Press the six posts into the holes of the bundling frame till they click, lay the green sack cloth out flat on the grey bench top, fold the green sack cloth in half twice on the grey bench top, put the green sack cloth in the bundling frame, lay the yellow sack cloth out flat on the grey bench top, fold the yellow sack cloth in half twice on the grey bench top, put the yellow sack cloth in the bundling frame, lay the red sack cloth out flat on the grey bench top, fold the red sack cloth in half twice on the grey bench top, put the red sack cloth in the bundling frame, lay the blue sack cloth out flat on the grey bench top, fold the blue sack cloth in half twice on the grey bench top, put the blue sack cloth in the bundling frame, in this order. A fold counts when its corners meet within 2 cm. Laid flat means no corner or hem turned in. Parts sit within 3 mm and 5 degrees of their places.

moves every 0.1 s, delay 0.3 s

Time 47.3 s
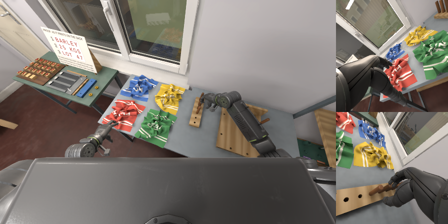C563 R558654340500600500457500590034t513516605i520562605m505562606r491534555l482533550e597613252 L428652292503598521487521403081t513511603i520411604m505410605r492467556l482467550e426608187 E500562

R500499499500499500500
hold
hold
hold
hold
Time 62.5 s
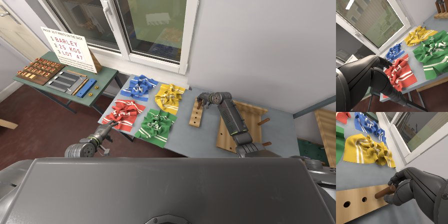C563 R560668350499600500456500590021t513522605i520557605m505555606r492534555l482532550e584618257 L428651292503598521487521403081t513511603i520411604m505410605r492467556l482467550e426608187 E500562

Rt500500499i500496500m500499499
R500500499i500495500m500500499
Rt500503499i500499500m500497499
Rt501510498i499499499m500494498r500500499
Rt501515497i499497499m499493498r500500497l500500498
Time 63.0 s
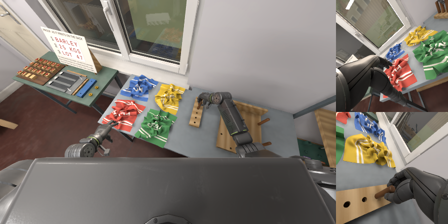C563 R560668350499600500456500590014t513525605i520552605m505550606r492534555l482532550e584618257 L428651292503598521487521403081t513511603i520411604m505410605r492467556l482467550e426608187 E500562

Rt501513497i499496499l501500498
Ri499495498m499493497
Ri499494498r500500498l501501498
R500493499r500500498
R500480499i499494498r500500498l500500498
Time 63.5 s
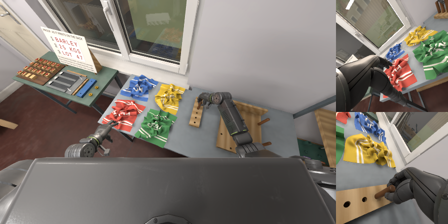C563 R560668350499600500456500590011t513527604i520552606m505548606r492534552l483533548e584618257 L428651292503598521487521403081t513511603i520411604m505410605r492467556l482467550e426608187 E500562

R504470493500501500500t500512497m500493497r500500498l500500498
R510465481500503500500i499493498r500500498
R520472466500505500500t501513496r499500498l500500498e519501466
R528482452500507500500t501515495i499493497m500492496r499501498l500501499
R533492443500508500500l500501499
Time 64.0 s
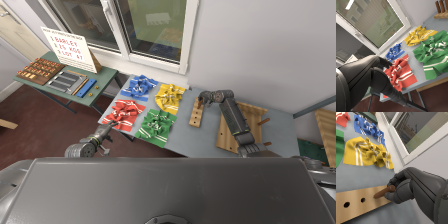C563 R561660348500600500457500590011t513527605i520551605m505548606r492534550l483533545e587617255 L428651292503598521487521403081t513511603i520411604m505410605r492467556l482467550e426608187 E500562

R536498438499509500500i499492497
R536500437499509500500r500501499l500501499
R537500437499509499500
R536500437499509499500e512481433
R536500437499509499500e507478433
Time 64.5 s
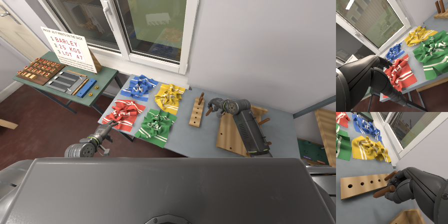C563 R574656326499600500468499595010t513527605i520551605m505548606r491535548l482534543e596616232 L428651292503598521487521403081t513511603i520411604m505410605r492467556l482467550e426608187 E500562

R536500437499509500500e502474434
R537500437500509500500e499470436
R536500438500509500500e496468439
R535500440499508499500e494467444
R532500447499508499500e493468453
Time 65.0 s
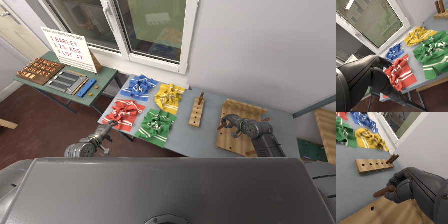C563 R587656303500600500479500598010t513527605i520551605m505548605r492535547l482535543e599609209 L428651292503598521487521403081t513511603i520411604m505410605r492467556l482467550e426608187 E500562

R527500456499506499500e492473464
R519500469500505499500e494480475
Re496489487
R504500493
hold
